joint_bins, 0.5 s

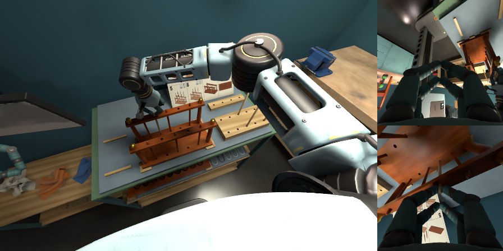R joints 95 5 -105 76 84 -79 9, 530 12 1013, 23 -11 -97, 44 90 0, 4, tips 19 -9 131, 19 11 131, -19 5 131, -19 -7 130. L joints 117 88 -116 96 -54 104 -18, 347 383 1103, -30 -53 -79, 87 -50 0, 0, tips 19 8 130, 19 -5 130, -19 -7 130, -19 6 130. Torso joints 784. Base. Head -16 57. Camera 121 -17 1471, 53 -16 -84, -28 -96 0

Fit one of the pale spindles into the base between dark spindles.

128 128 128 128 128 128 128 37 128 116 130 128 143 132 128 142 131 128 116 131 128 128 128 128 128 128 128 0 128 128 128 128 128 128 128 128 128 128 128 128 128 128 128 128 128 128
